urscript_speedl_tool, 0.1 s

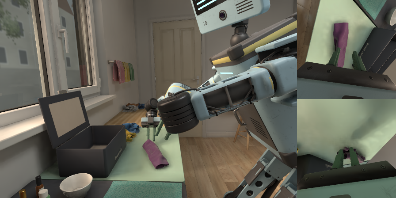R -5 356 948, -7 81 -58, 99 0 -12, 20. L 47 274 771, -49 87 -7, -86 -49 -11, 38. Base. Camera 389, -1 14 99, 100 5 0

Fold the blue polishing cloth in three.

speedl(in_tool([0.020, 0.002, -0.079, 0.01, -0.11, 0.01]), a=5) # right
rq_move(209) # right
speedl(in_tool([0.000, 0.000, 0.000, 0.00, 0.00, 0.00]), a=5) # left
rq_move(167) # left
set_base([0.000, 0.000, 0.00])
